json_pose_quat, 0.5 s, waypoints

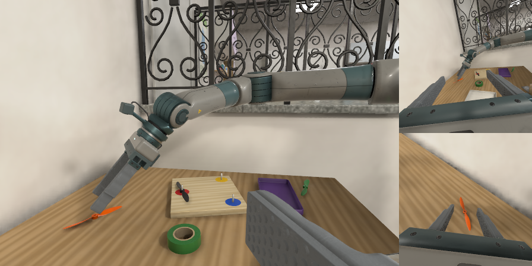R 873 -55 47, 60 32 -73, 47 -88 0, 70. L 652 323 227, 29 -95 -7, -96 -29 -5, 128. Camera 606 381 277, 9 -98 -18, -100 -9 -1
{"right": {"position": [0.873, -0.055, 0.047], "rotation": [0.089, -0.904, -0.223, -0.354], "gripper": 0.070}, "left": {"position": [0.652, 0.323, 0.227], "rotation": [0.392, 0.578, -0.448, 0.558], "gripper": 0.128}}

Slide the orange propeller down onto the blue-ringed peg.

{"right": {"position": [0.885, -0.049, 0.019], "rotation": [0.088, -0.904, -0.224, -0.353], "gripper": 0.034}, "left": {"position": [0.652, 0.322, 0.227]}}
